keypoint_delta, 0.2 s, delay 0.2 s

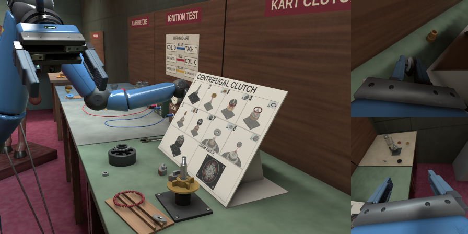R -157 66 449, 51 55 -67, -80 0 -60, 90. L 178 335 1115, 70 63 -32, -44 3 -90, 26. Base. Camera 1234, 0 25 97, 100 -2 0

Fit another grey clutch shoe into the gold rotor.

R500500500 L452456562430544498451537469 B500500500
